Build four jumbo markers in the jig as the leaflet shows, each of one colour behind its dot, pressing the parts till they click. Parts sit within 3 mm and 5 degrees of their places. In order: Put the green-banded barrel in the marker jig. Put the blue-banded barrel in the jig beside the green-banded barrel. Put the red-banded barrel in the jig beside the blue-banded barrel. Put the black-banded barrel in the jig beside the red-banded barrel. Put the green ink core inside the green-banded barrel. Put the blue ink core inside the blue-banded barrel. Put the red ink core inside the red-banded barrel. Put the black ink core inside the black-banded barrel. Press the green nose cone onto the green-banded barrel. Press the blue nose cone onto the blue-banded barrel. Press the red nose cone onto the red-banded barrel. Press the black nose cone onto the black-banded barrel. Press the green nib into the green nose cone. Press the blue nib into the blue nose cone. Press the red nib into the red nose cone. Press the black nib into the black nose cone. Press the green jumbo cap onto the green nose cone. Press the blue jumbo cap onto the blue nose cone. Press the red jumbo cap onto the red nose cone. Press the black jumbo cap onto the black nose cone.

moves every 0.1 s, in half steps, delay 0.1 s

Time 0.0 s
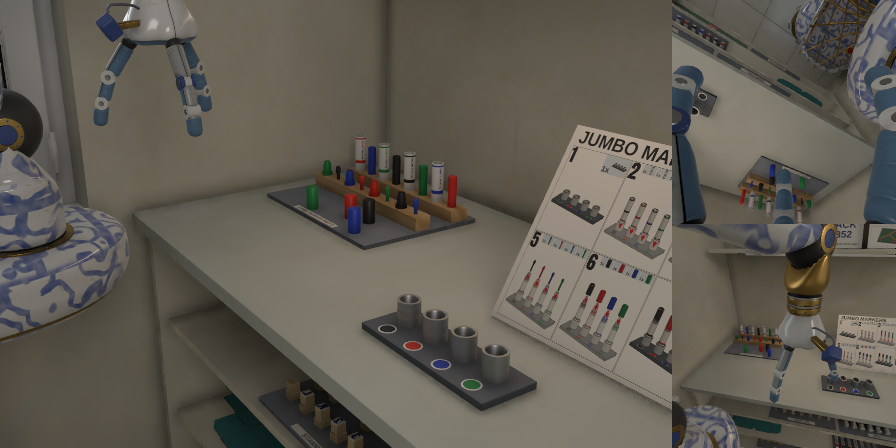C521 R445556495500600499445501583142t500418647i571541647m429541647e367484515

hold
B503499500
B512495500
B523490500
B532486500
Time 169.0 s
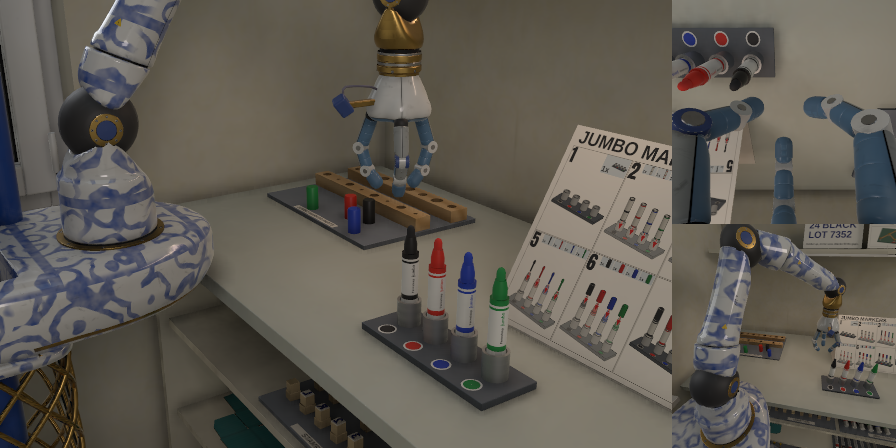C521 R518585517499600498497502600042t500471646i525514647m475514646e448492548

R471520606e463488526
R469520605e467492526
R469520605e471494524
R469520605e474496521
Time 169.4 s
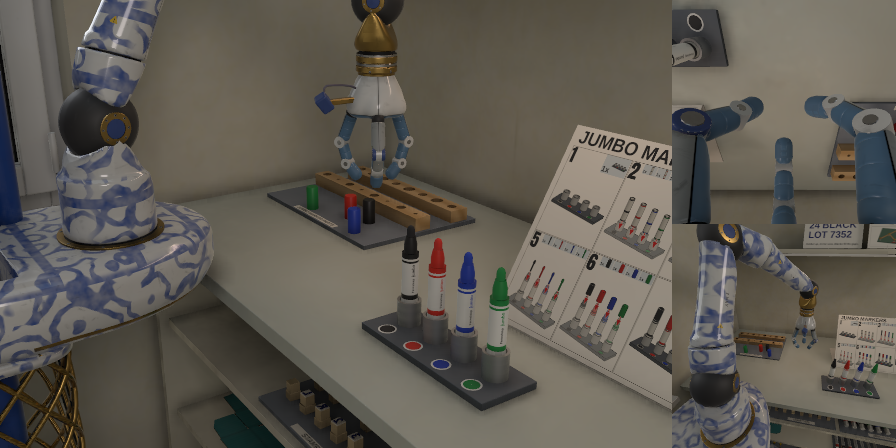C521 R513589537499600498497502600043t500471646i526515647m475515646e442490552

R469522605e478498523
R469522605e481500524
R470520603e484504528
R470522603504500502500e487506531
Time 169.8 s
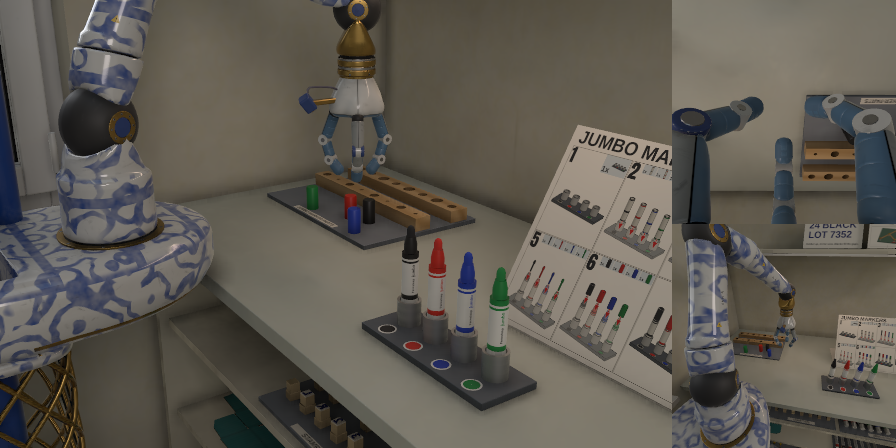C521 R506593560500600498497502600043t500471646i526515647m475515646e437489557

R469522605e488508534
R471520606503500499500e489510537
R471520606e490512539
R469522605e491516542
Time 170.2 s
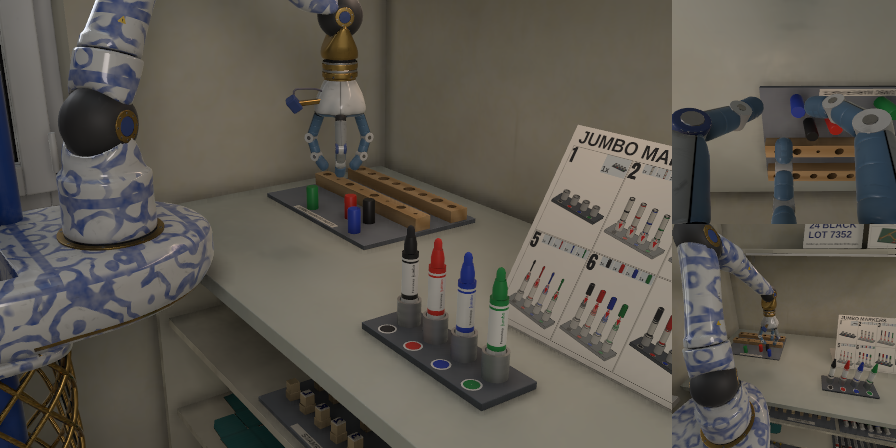C521 R500598586500600499498501600043t500471646i526515647m475515646e434492567

R470522603e491520547
R469522605
R470524603
R471530601
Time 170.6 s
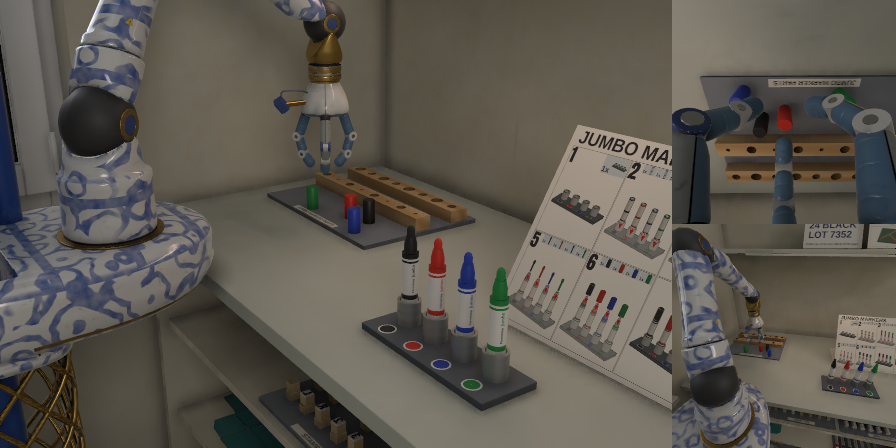C521 R494603605500600499497501600043t500471646i526515647m474515646e432495575

R474540594
R479548581
R486548551
R493540523e503524526
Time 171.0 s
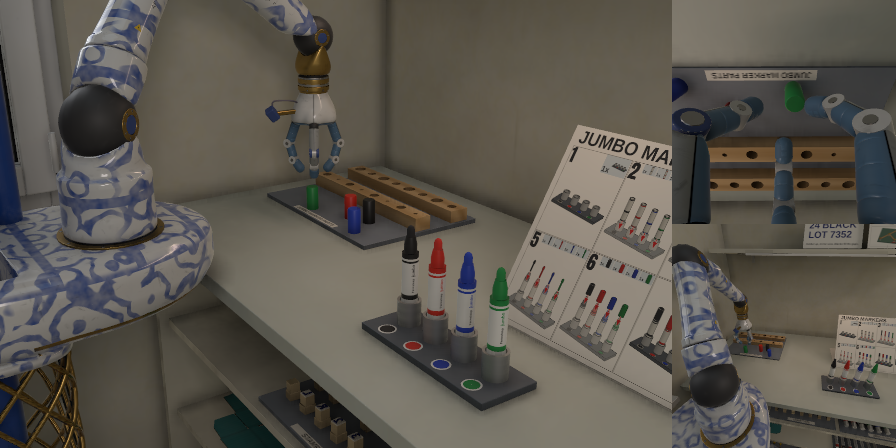C521 R489612624500600499497501600043t500471646i526515647m474515646e432503586

R498522508e500512513
hold
R501500498
R501500498
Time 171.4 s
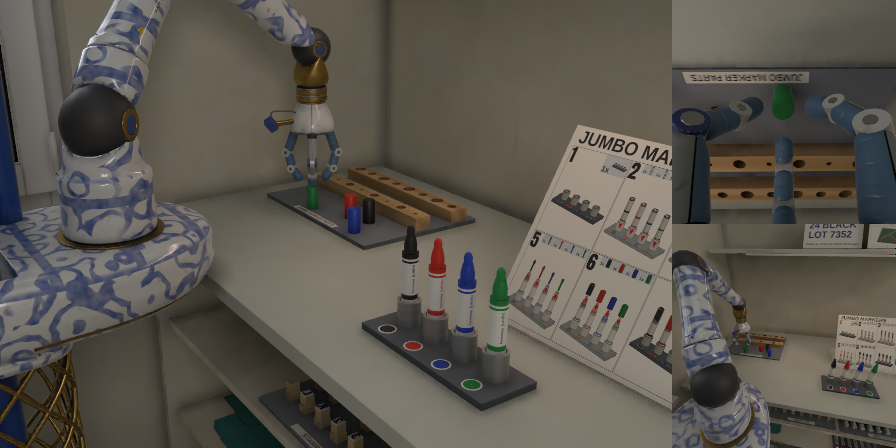C521 R489616626500600500497500600043t500471646i526515647m474515646e432506590

R501502498t500502500i498499500m501499500
R501516498t500504500i496498500m503498500
R502530496i496498500
R501532498t500504501i496498500m503498501
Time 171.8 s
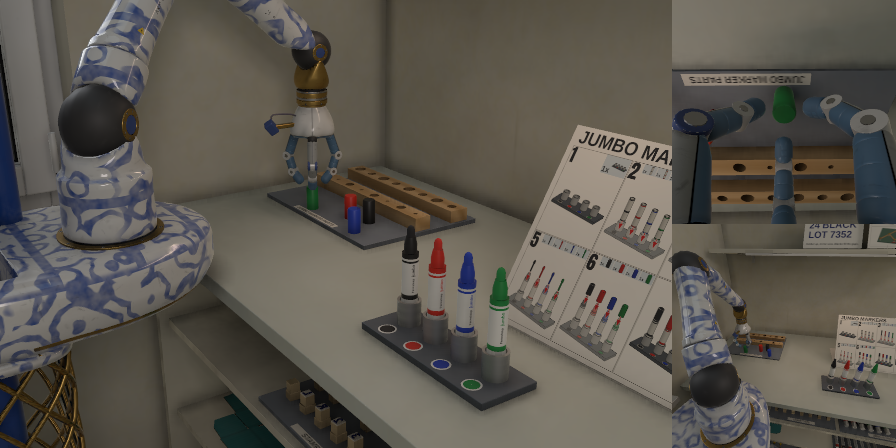C521 R489619626500600500497500600037t500474646i523513647m477513646e433507591

R500524500t500504501i496498500m503498501
R500514500t500504500i496498500m504498500
Rt500506500i496498500m505498500
Rt500506500i496497500m505498500
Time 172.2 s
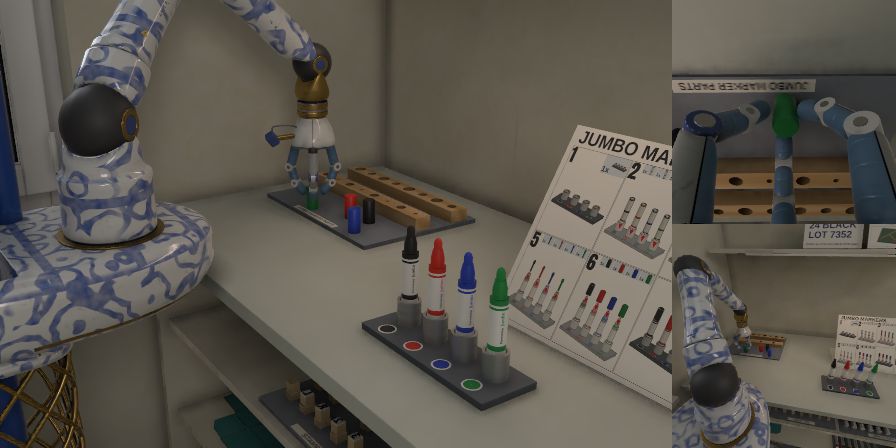C521 R489623626500600500497500600027t500479647i519511647m481511647e435509592

Rt500505500i496497500m504498500
Rt500506500i496497500m505497500
R501496498t500502499i498499499m502499499
R502480496t500508495i489494494m510494494
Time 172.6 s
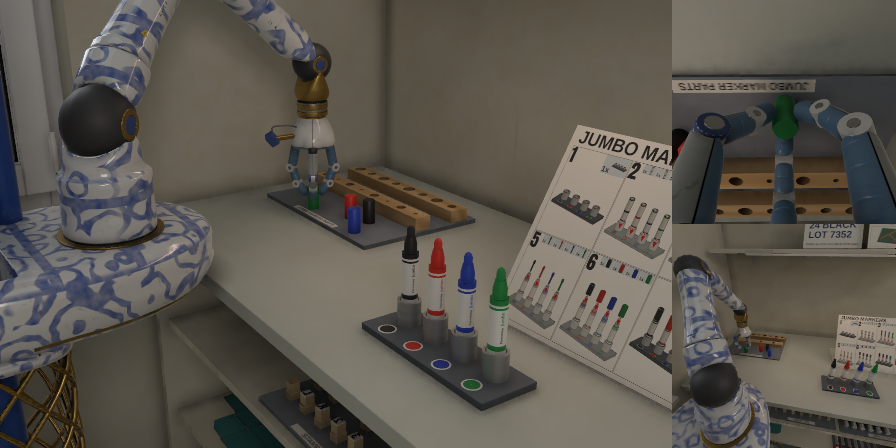C521 R489623626500600500497500600021t500483648i516509647m483510648e434509592

R503460490t500515491i481489488m519489488
R511442468t500519489i476486484m524486484
R521434443t500518490m523487485
R530440421t500518491e498460450
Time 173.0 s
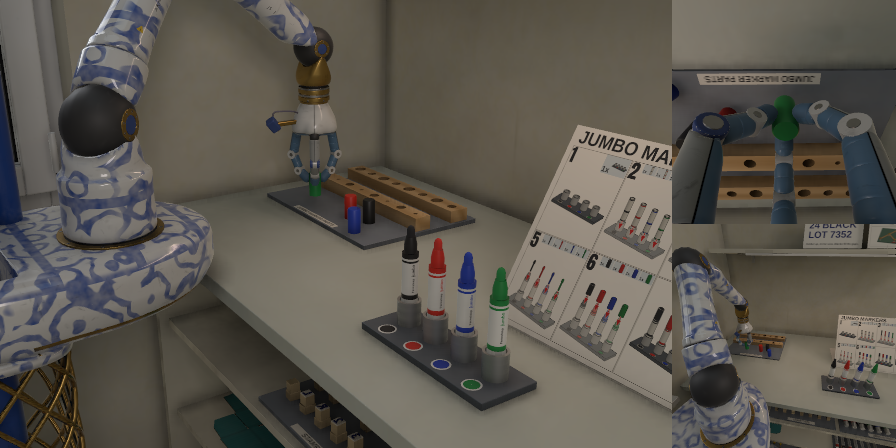C521 R491613621500600500497500600017t500485646i515509646m485509646e433504588

R535454406i478487486e504466451
R536466398e511472450
R539474397e515476452
R539476397500500500500e515480456
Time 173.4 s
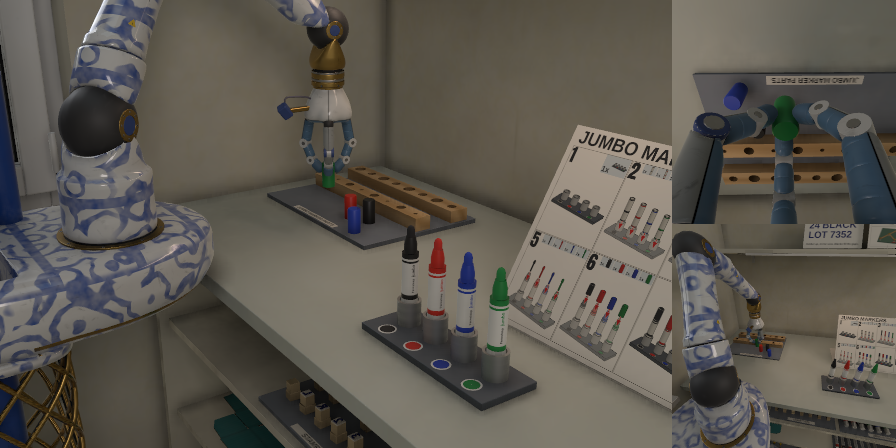C521 R499603598500600500497500600017t500485646i515509646m485509646e435495574

R540478395
R538478394
R537478396
R537478396
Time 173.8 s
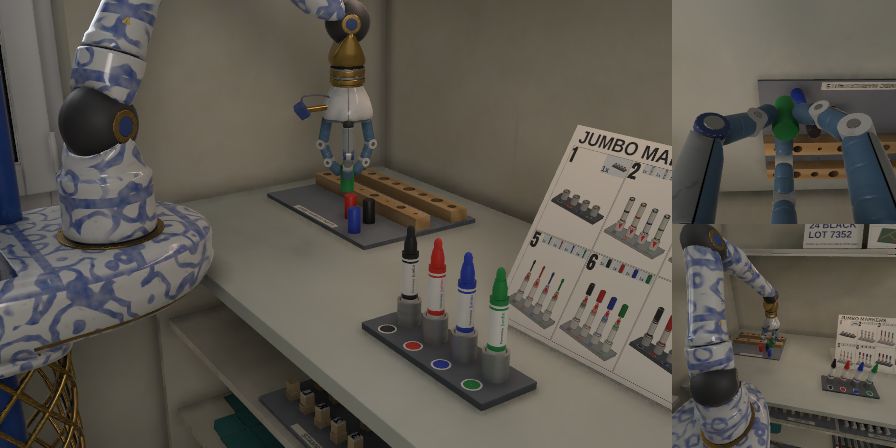C521 R505599578500600501497499600017t500485646i514509646m485509646e437493567

R540478395
R540478395i478486486
R539478397e524504478
R539476397500500500500e528506480
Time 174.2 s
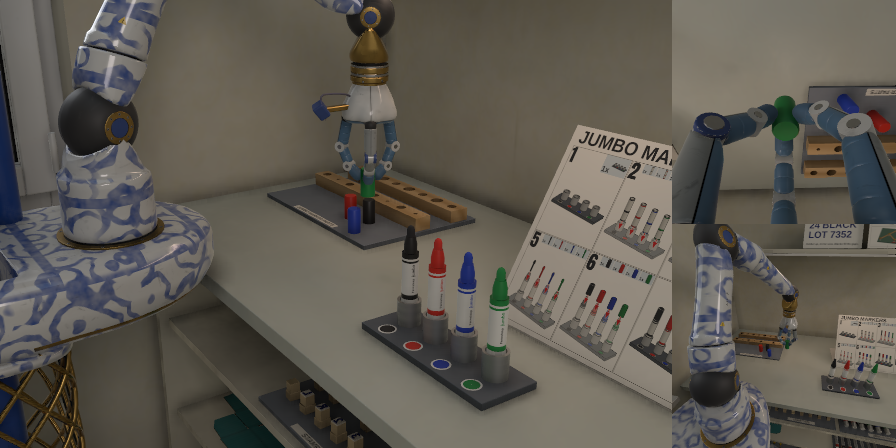C521 R513595556500600501497499600017t500485646i515509646m485509646e442491559

R539478397e533508478
R538478394e536510475
R538478394
R539478397
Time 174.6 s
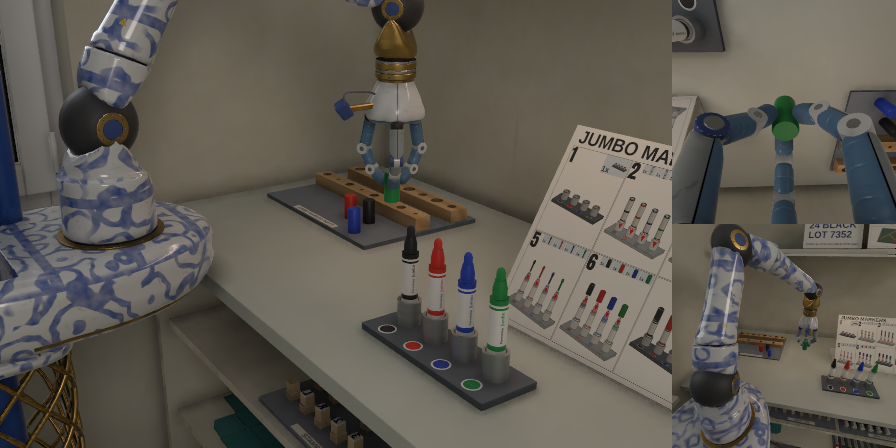C521 R522589530499600501497499600017t500485646i515509646m485509646e451494552

R539478397
R539478397
R538478394
R538478394499500497500
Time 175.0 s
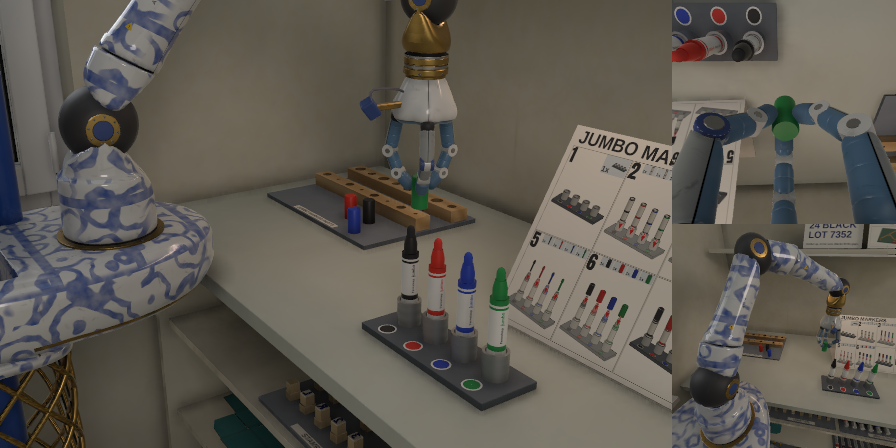C521 R529585511498600501497499600017t500485646i515509646m485509646e459497546

R538478394i478485485m524488485e551534454
R537478396e552542448
R539480397e549546437
R538482394e547552425
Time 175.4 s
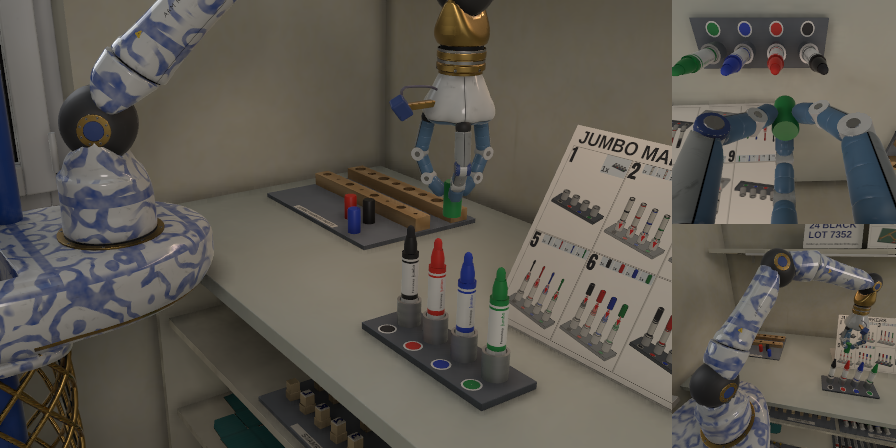C521 R538580485498600501497499600017t500485646i515508646m485509646e472508532

R538486394e546562415
R536498399
R532512411
R522526442
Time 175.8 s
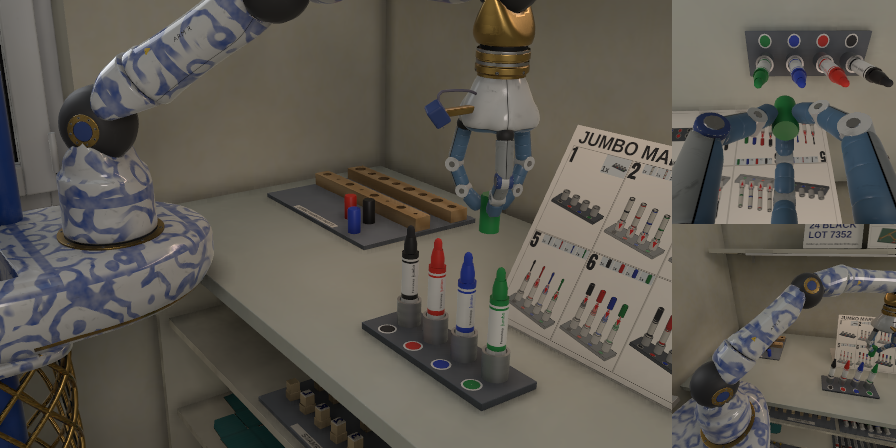C521 R545579464498600501497499600017t500485646i515508646m485509646e481523513

R512532470
R506522492
Rm522487486
hold
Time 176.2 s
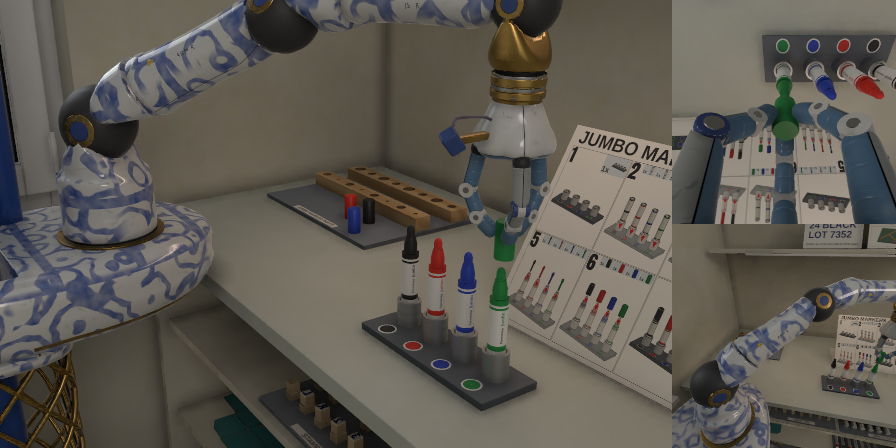C521 R546584460499600501497499600017t500485646i515508646m485509646e482527509

R500498500
hold
R497504501498500499500
R496508503496500500500
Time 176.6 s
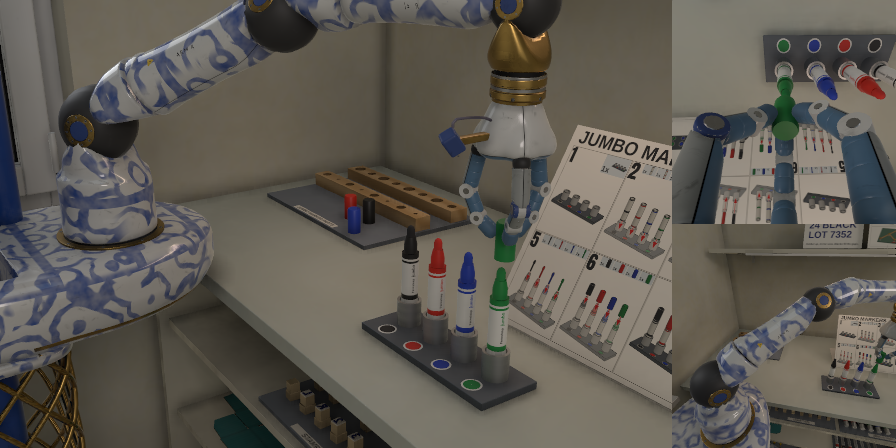C521 R546584460499600500497500600017t500485646i515508646m485509646e482527509

R496508503496500500500
R500508500
R500516500
R500526500
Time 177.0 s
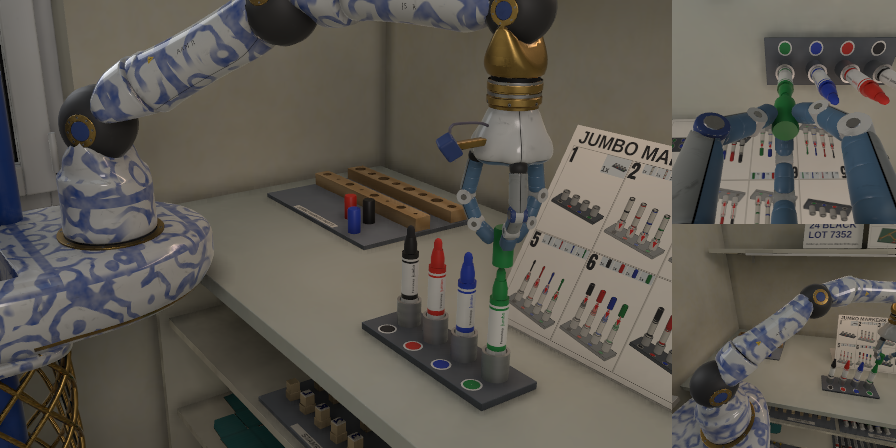C521 R546586460499600498497502600017t500485646i515508646m485509646e482525512

R500534500
R500540500
R502536501
R500528500
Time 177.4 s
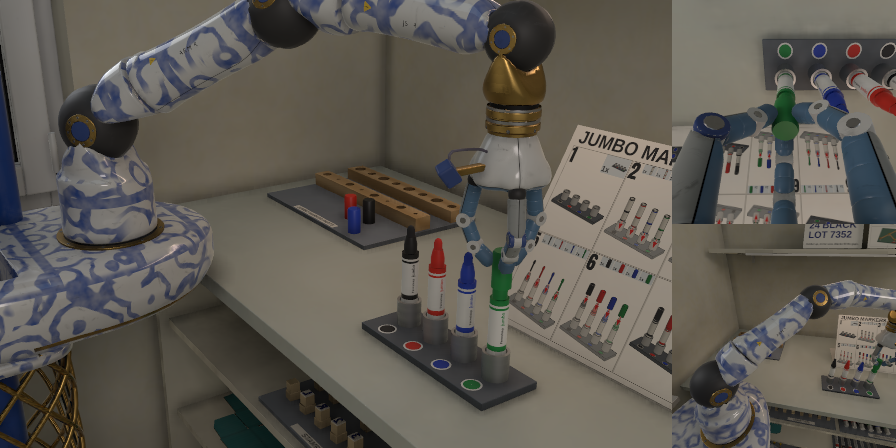C521 R546594460499600498497502600017t500485646i515508646m485509646e483526512

R501520498
R500514500
R500514500
hold
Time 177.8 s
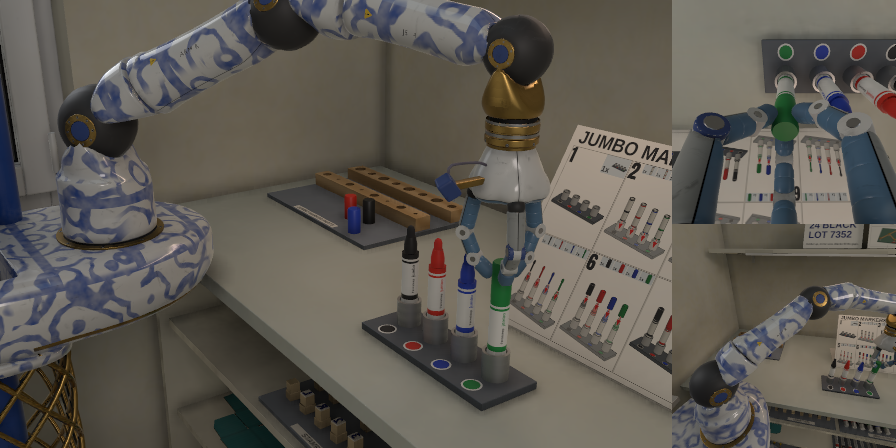C521 R546597460499600498497502600017t500485646i515508646m485509646e483527513

hold
R500508500t500509496i488493494m512494494
R501504498t500499500i499500500m501500500
R503502499i501500500m499500500
R500496500t500499500i501500500m499500500
R500478500t500498500i501500500m499501500
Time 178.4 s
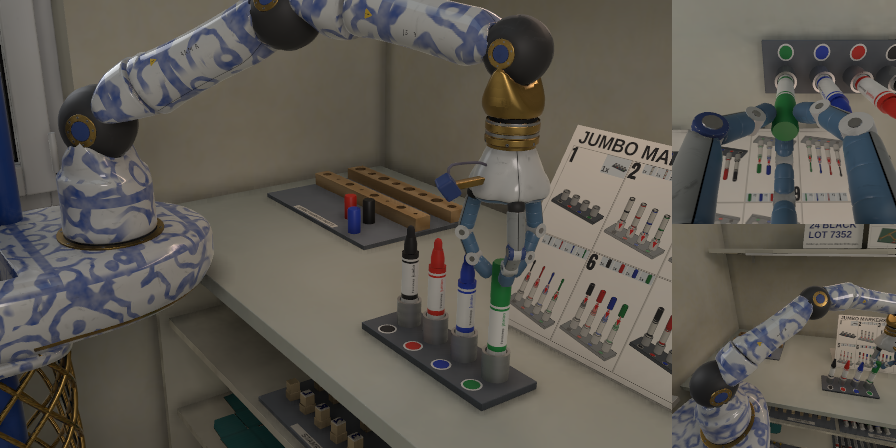C521 R546596460499600498497502600021t500483646i516509646m483510646e483527513

R498458504t500498500i502501500m498501500
R494442517t500490500i508505500m492504500
R488440539t500489500i508505500m492505500e486462533
R480458568t500492500m494503500e480446564
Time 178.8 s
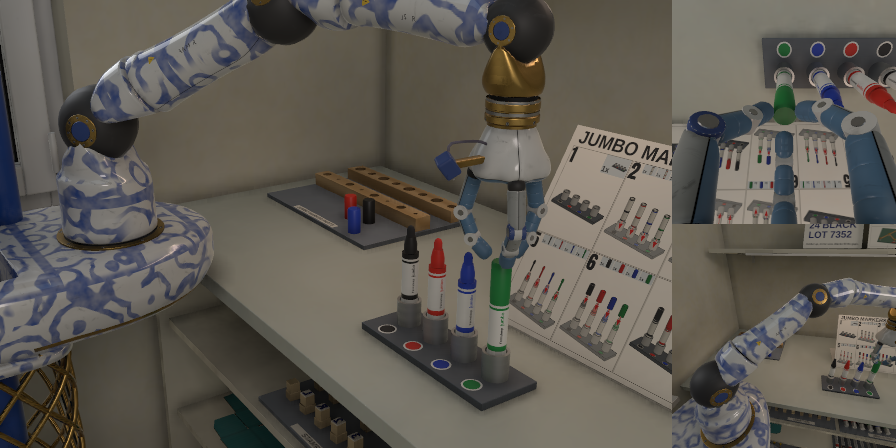C521 R545587462500600498497502600032t500476646i521512646m479512646e481521516

R472480593e470436581
R468498607t500499500e463438584
R467512609e460448578
R467520609e460456569
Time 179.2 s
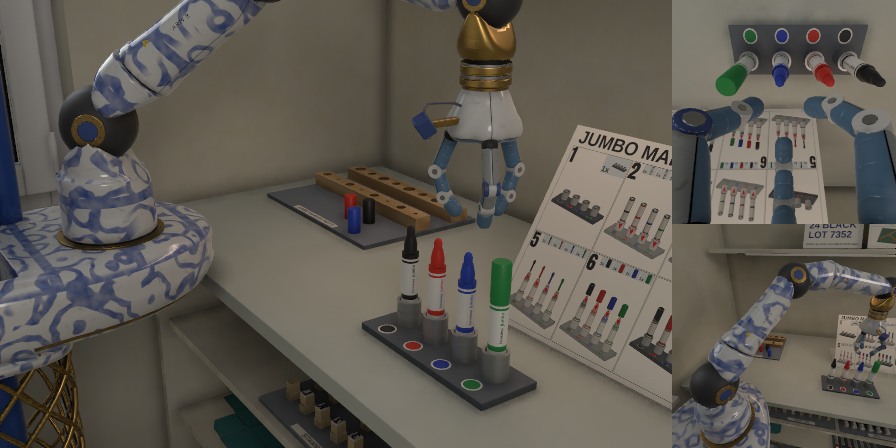C521 R540584482500600498497502600042t500471646i525514646m475514646e473508533

R467522609e459464562
R467522609502500501500e459470558
R467522609e459474551
R467522609e459476547
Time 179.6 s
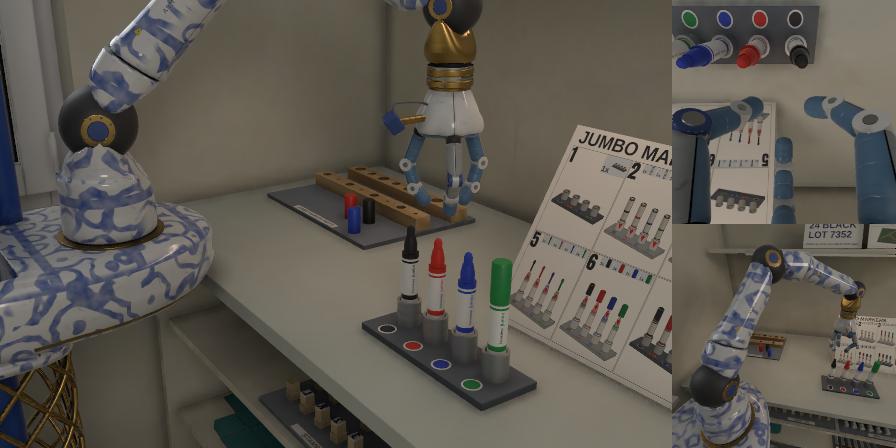C521 R534588502500600498497502600042t500471646i525514646m475514646e466502543

R467522609e461480543
R467522609503500504500e463484540
R466522606e466488537
R468522607
